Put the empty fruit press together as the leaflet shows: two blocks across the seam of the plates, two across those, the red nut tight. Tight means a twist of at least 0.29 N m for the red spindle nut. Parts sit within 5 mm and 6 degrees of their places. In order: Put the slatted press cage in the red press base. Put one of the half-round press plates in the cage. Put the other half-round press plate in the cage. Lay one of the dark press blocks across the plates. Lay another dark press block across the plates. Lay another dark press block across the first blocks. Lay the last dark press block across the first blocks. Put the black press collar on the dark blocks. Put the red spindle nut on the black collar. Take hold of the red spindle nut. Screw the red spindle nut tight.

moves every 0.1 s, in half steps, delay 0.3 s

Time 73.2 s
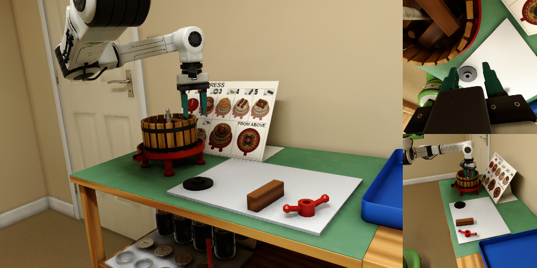C514 R491552517500600500597500524048e418502482

R558538418500536498500e540524509
R558536418500536500500e546518513
R558536418500536500500
R556538418500536500500
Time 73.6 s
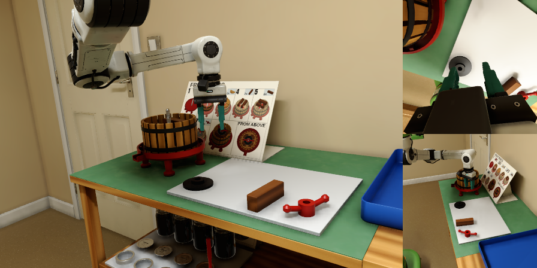C514 R505561498500600500600500494048e424508483

R556538420500534500500
R558536418498534500500e570522508
R558536418498536500500e574520508
R556538420500536500500e576522504
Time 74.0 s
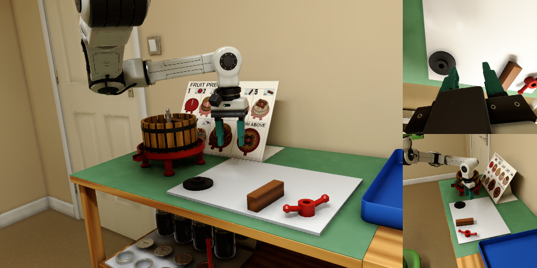C514 R518569480500600501595500468048e435513485

R554536426500534500500e574522500
R548530433500530500500
R536522449500522498500
R523514465500514498500
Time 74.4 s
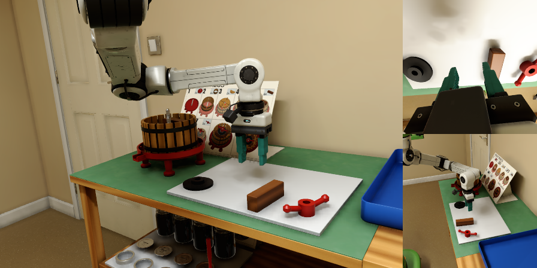C514 R530577463500600500583500444048e451518487

R511506482
R504502494500502500500
hold
hold
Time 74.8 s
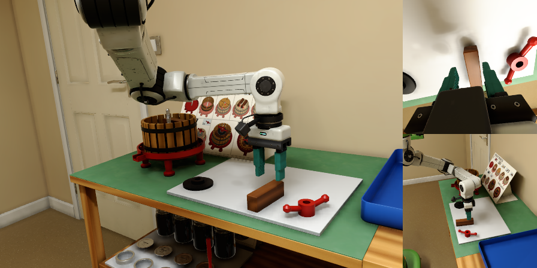C514 R538583452500600500572500431048e463522486

R500516500
R500532500
R500540500
R500536500
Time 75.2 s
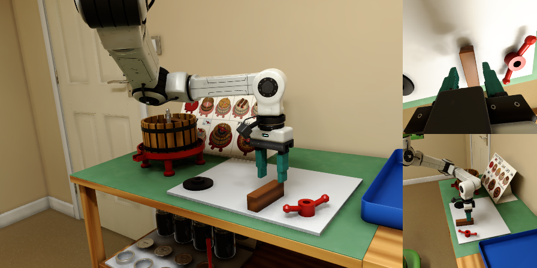C514 R539583451500600500572500430048e464522486

R500522500
hold
hold
R500498500498500500460
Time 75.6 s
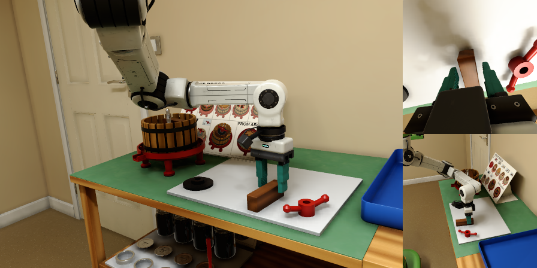C514 R539591451500600500572500430048e463525484

R500500500498500500460
R500500500500500500460
hold
R500498500500500500460
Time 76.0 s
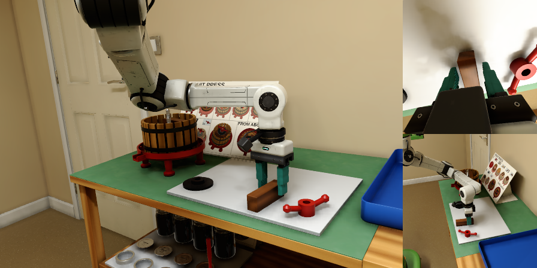C514 R539591451500600500572500430048e463525483

R500498500500500500464
hold
hold
hold
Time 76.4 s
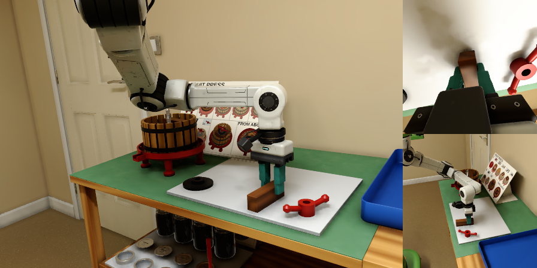C514 R539591451500600500572500430030e463526483

hold
R500480500
R500458500e504478514
R500450500
R500456498
R500474498
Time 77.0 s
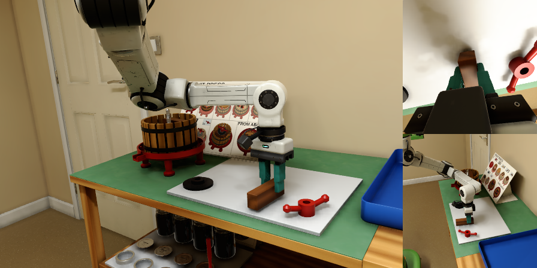C514 R539589451500600500572500430029e463525484

R500490500
R500498500
hold
R498498502500502500500
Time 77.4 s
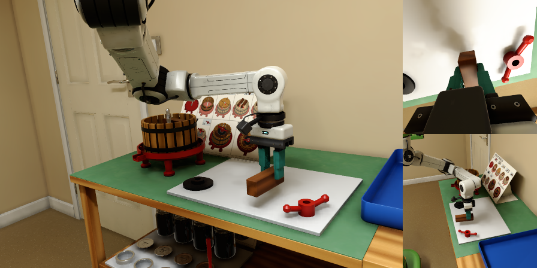C514 R539581451500600500572500430029e464521486

R490492510500506500500
R479486521500512500500
R467476535500522500500
R455468549500530500500
R446462558500534500500
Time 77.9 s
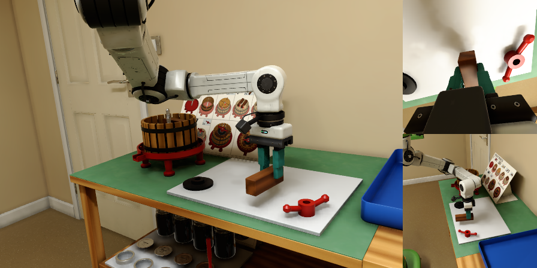C514 R538581452500600500570500429029e463520486

R442460562500536502500e429442516
R440460564500538502500e428436512
R440460564498538500500e426440504
R440460564498538500500e426444498
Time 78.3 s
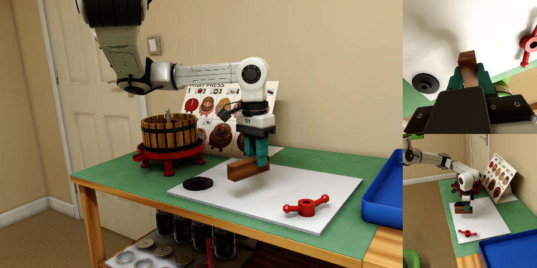C514 R529575462500600500554500416029e451512490

R440460564500538500500e430448492
R442458564502538500500e434450488
R440458564500538500500e438452484
R440460564500538502500e442450484
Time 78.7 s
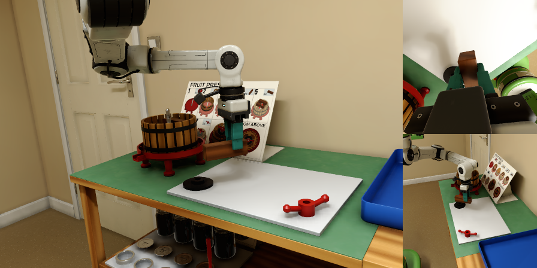C514 R516566475500600499529499404029e435500491

R442460564500538500500e445476476
R442458564500538500500e449492472
R438460566500538500500e451498471
R438460568502538500500e459500473
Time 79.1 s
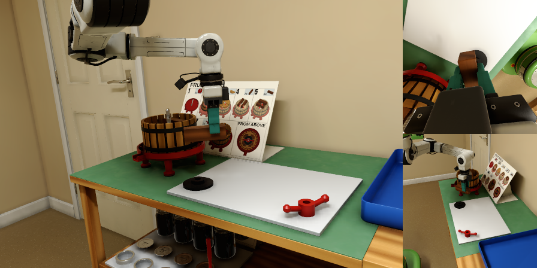C514 R503558489500600500501500400029e421489487

R438464566502538502500e465496477
R440468564500538502500e473496481
R442470562500538500500e476494483
R442472564500538500500e480498485
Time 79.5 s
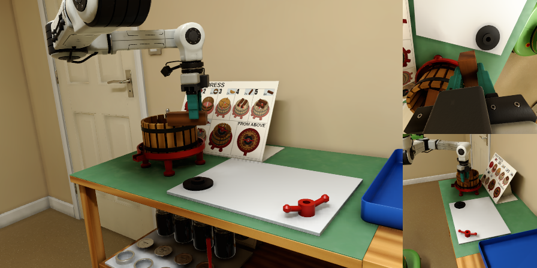C514 R490549503500600500473500404029e411488481

R438476566502538500500e484498488
R442482562502536500500e486496490
R450488553502532500500
R467494535500524502500
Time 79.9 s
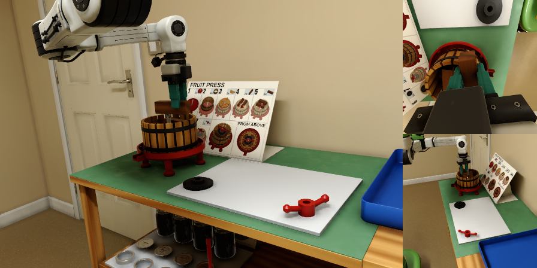C514 R478543517500600499448499415029e405488477

R479496521500516502500
R492498510
R498498504502502500500
R500500500
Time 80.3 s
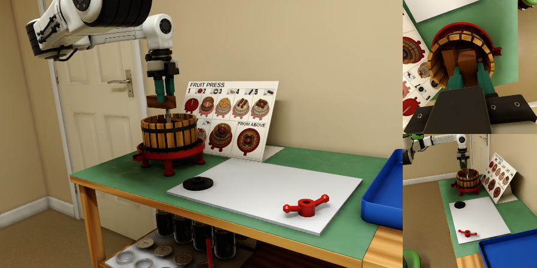C514 R468540527500600500431500428029e404487476

hold
hold
hold
R500510498
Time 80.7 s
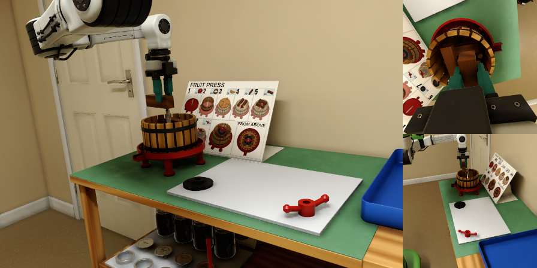C514 R466540529500600500427500432029e403486476

R500526498
R500542498
R500554500
R500564500
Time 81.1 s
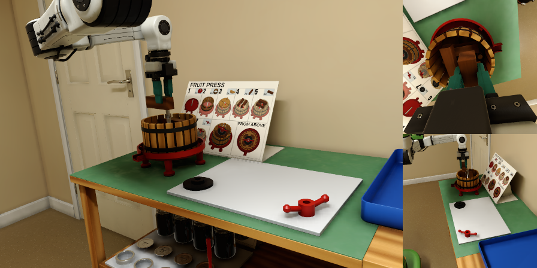C514 R466542529500600500427500431029e403487476

R500566500
R500558498e504526496
R500544498e504516498
R500528500
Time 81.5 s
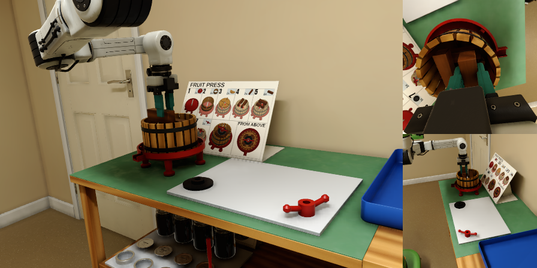C514 R466552529500600500427500431029e404493475

R500518500
R500508500
hold
hold
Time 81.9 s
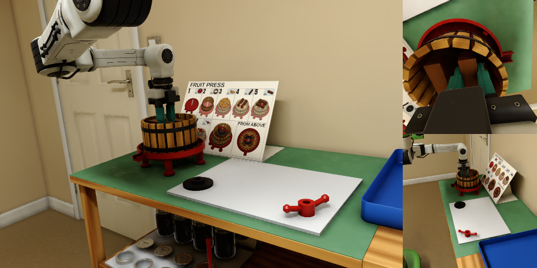C514 R466563529500600500427500431029e405498474

R500500500500500500510
R500500500500500500508
hold
hold
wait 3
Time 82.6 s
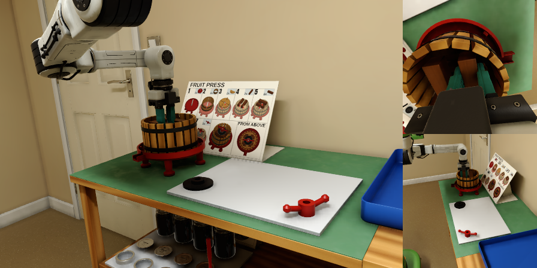C514 R466563529500600500427500431033e405499474

hold
R500482500
R500462500
R500436500
R500418498500500500521
R506412488500496500500e492452506
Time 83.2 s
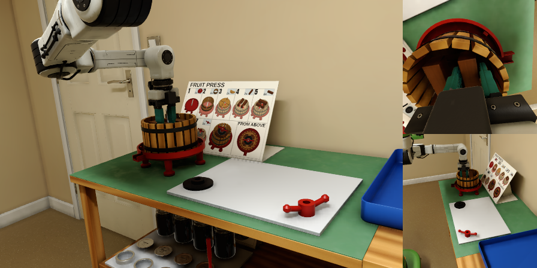C514 R466562529500600500427500431037e405498474

R513424474500490500500
R525464453500482500500
R536510431500472500500
R540544421498468500500
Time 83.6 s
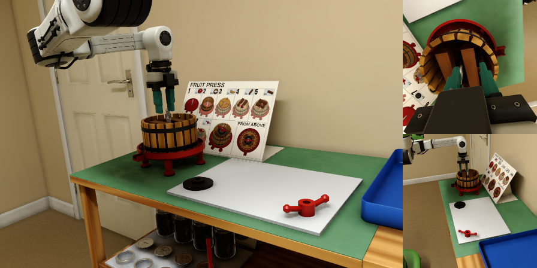C514 R466549529500600500427500431038e403490475

R540558421498466500500e502544490
R540568425500470500500e506548490
R538574429500474500500e508554488
R534580435498476498500e510562484
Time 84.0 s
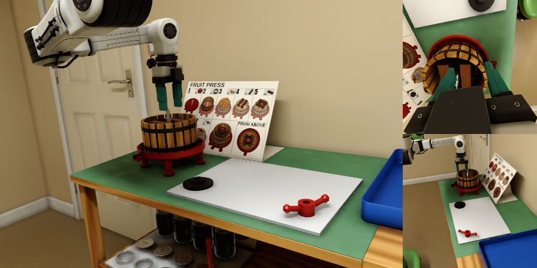C514 R472544517500600501439500421058e402493474

R532582439498476500500e512562484
R530584443500478500500e517562482
R530586445500478500500e517562480
R528582447500480500500
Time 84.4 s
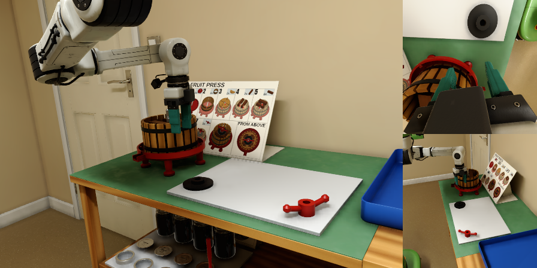C514 R481562500500600500460500408058e404504471

R523572453500482500500
R519552465500486500500
R513534476500490500500
R506516488
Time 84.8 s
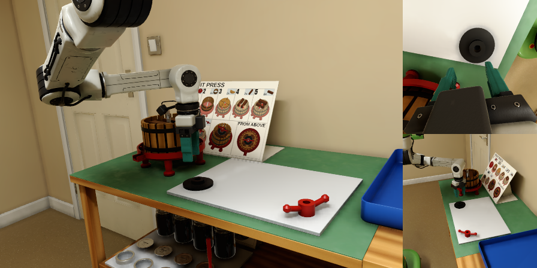C514 R488580488500600500475500403058e408517467

hold
R498500500
hold
hold
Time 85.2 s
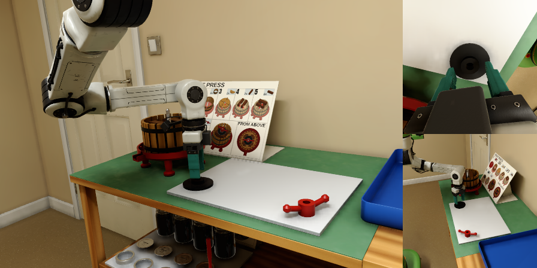C514 R491588483500600500483500401058e410523464

hold
R500512500
R500524500
R500530500
R502526500
R500516498
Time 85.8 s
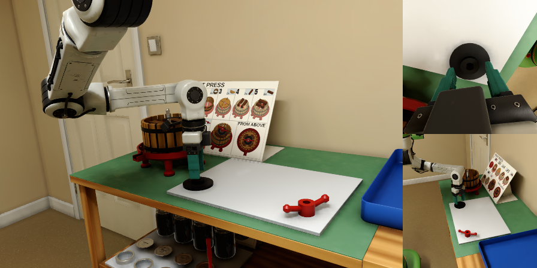C514 R490589483500600500483500402058e410524464

hold
hold
R502498500500500498460
R500498500500500500460
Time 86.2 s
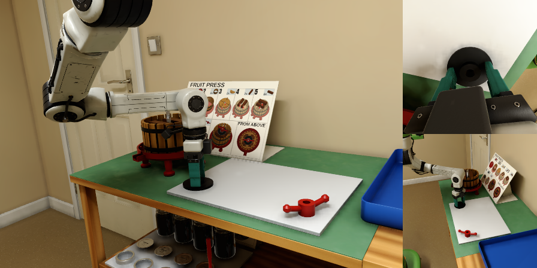C514 R491595483500600500483500402058e411526463

R500500500500500500460
R500500500500500500460
R500500500500500500460
R500498500500500500460
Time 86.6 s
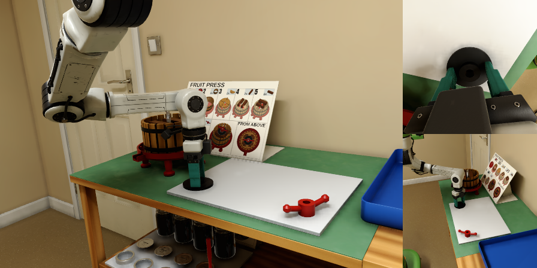C514 R491595483500600500483500402058e411526463

hold
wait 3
R500478500
R500458500
R500450500
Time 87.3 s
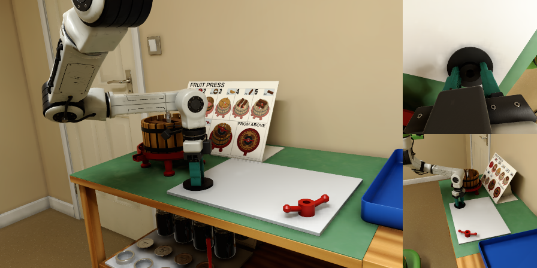C514 R491595483500600500483500402040e411526463

R500454498
R500470498
R500486500
hold
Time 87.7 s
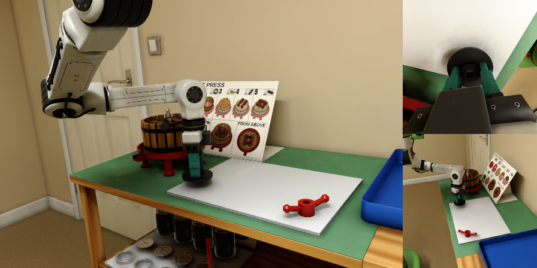C514 R491587483500600500483500402040e410523464

hold
R498484508
R494468516
R487450528
R483434540
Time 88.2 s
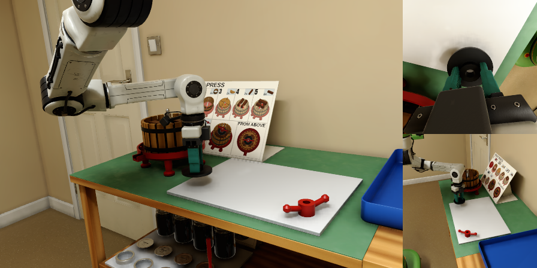C514 R490585483500600500483500402040e410522465

R481422547500498500500
R480416551
R478414553500498500500
R476416555
